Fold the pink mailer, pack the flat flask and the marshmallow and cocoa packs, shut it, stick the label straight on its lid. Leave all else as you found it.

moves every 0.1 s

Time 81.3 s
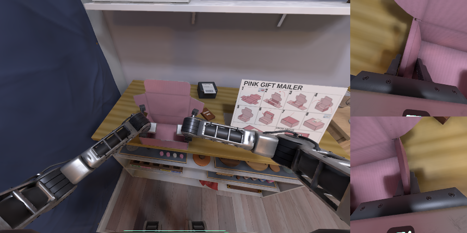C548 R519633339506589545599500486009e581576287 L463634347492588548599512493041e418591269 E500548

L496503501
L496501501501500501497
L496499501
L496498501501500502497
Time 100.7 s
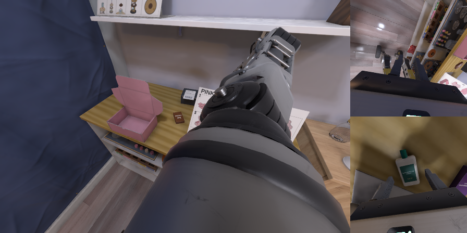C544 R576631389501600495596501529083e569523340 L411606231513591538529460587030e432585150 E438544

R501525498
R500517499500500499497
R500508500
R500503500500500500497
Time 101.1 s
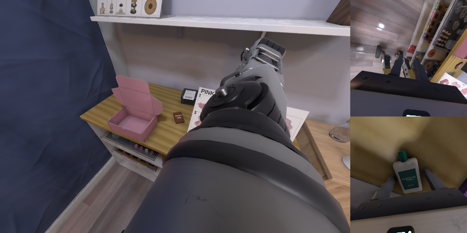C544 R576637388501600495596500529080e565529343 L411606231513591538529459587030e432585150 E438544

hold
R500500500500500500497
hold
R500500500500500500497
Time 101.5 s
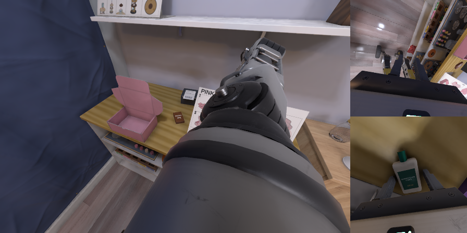C544 R576637388501600495596500529071e565529344 L411606231513591538529459587030e432585150 E438544

hold
R500500500500500500497
hold
R500499500500500500497
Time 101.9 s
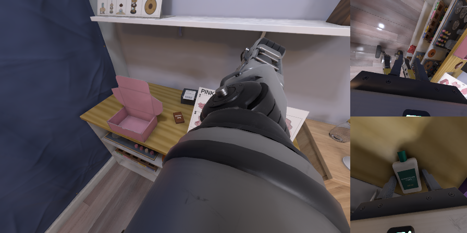C544 R576637388501600495596500529065e565529344 L411606231513591538529459587030e432585150 E438544

hold
R501500500500500500497
hold
R500500500500500500497
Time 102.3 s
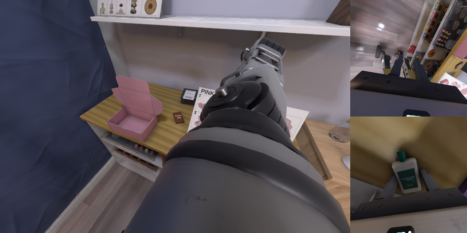C544 R576637388501600495596500529059e565529344 L411606231513591538529459587030e432585150 E438544

hold
R500500500500500500497
hold
R500500500500500500497
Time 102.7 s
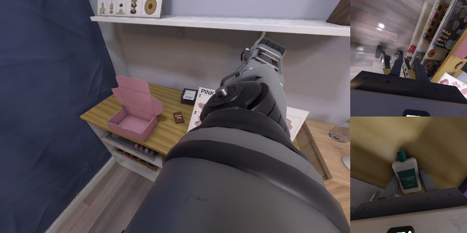C544 R576637388501600495596500529056e565529344 L411606231513591538529459587030e432585150 E438544

hold
R500500500500500500497
hold
R500498500500500500497
R499488500
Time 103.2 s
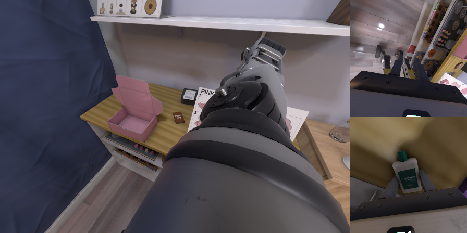C544 R576636388501600495596500529053e565529343 L411606231513591538529460587030e432585150 E438544

R499476501500499500497
R498463505500495500500
R496459509500491500500
R496472507500493500500
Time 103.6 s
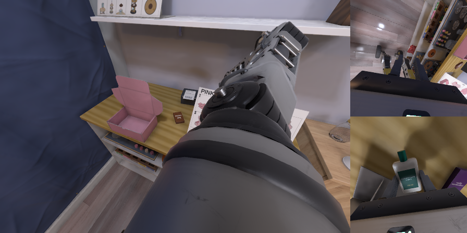C544 R575623390502600495593500536053e570521339 L411606231513591538529460587030e432585150 E438544

hold
R500500500
hold
hold
hold
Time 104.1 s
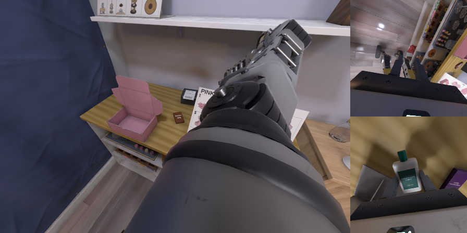C544 R575621391502600495593500538053e571520338 L411606231513591538529459587030e432585150 E438544

R485493510500500499500
R469486521501500498500
R461483526
R460483525501501498500
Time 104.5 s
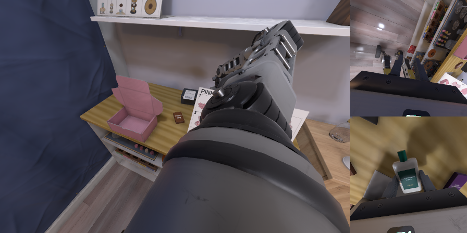C544 R564616398504600496593498538053e568521341 L411606231513591538529460587030e432585150 E438544

R459482525501502498500
R457480524500502498500
R454479522500502499500
R452478518501503499500
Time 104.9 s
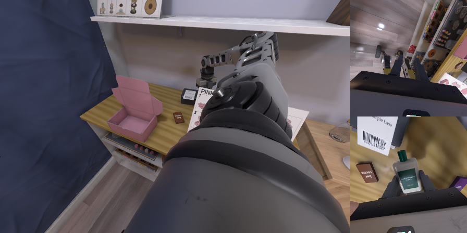C544 R546608408506600496594495535053e561527346 L411606231513591538529460587030e432585150 E438544

R451476510501504499500
R450474499501505499500
R454474483501506500500
R459476469502509501500
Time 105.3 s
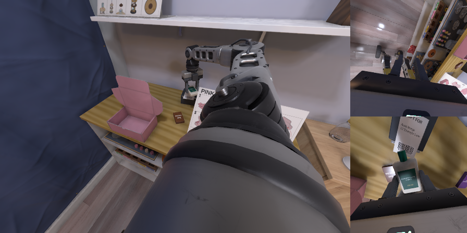C544 R526597408508600497596494528053e557531348 L411606231513591538529460587030e432585150 E438544

R467479457502513502500
R473482449503516503500
R477486445503518504500e524480483
R478488443503519504500
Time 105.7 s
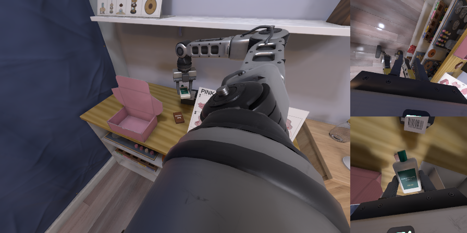C544 R513589388504600501600496507053e566522343 L411606231513591538529460587030e432585150 E438544

R478491442503519504500
R478493441503517504500
R475495443502515505500
R471497446501512504500
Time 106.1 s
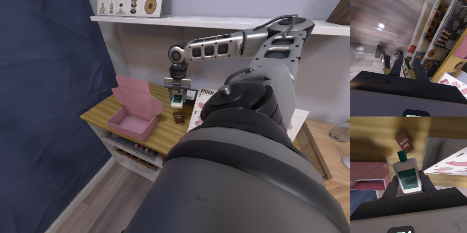C544 R505586367500600506599501484053e570517338 L411605231513591538529460587030e432585150 E438544

R463501452500508503500
R456504460499504502500
R450509473
R448515486499501501500
